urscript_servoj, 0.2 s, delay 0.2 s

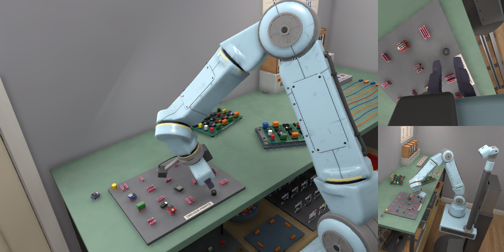R joints 5 23 36 120 -53 74 138, 418 94 67, -10 -36 -93, -96 29 -1, 21. Torso joints 437. Base. Camera -110 469 577, 75 -47 -47, -57 -82 -8
servoj([0.0937, 0.4056, 0.6281, 2.0941, -0.9270, 1.2846, 2.4025])
rq_move(181)
set_torso([0.437])
set_base([0.000, 0.000, 0.0000])

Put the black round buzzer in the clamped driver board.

servoj([0.0882, 0.4100, 0.6273, 2.0964, -0.9300, 1.2786, 2.4064])
set_base([0.000, 0.000, 0.0001])
